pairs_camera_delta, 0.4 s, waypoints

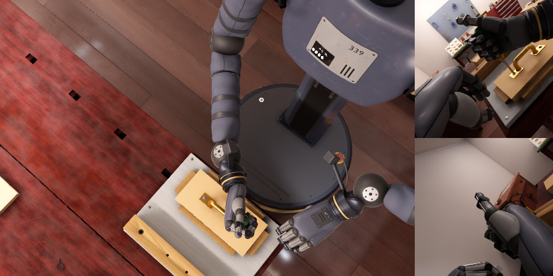R 127 214 1018, 77 55 -33, -64 69 -33, 0, tips 68 94 79, 22 38 70, 6 33 57, -12 32 51, -27 33 49. L 189 217 1106, -33 43 84, 80 -34 49, 20, tips 15 -29 125, 21 -64 125, 4 -64 125, -12 -65 122, -28 -67 110. Base. Camera 1197, 1 -27 -96

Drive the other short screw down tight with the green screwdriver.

R: position x=-4 y=+3 z=-7 rotation rx=-0.2 ry=+2.3 rz=+4.8 thumb thumb_x=-3 thumb_y=+2 thumb_z=+1 index index_x=+0 index_y=+1 index_z=-7 middle middle_x=+0 middle_y=+4 middle_z=-2 ring ring_x=+0 ring_y=+2 ring_z=-2 little little_x=-1 little_y=+2 little_z=-2 | L: position x=+0 y=+1 z=+0 rotation rx=+0.1 ry=-0.1 rz=+0.0 | base forward=+0 left=+0 turn_left=+0.0
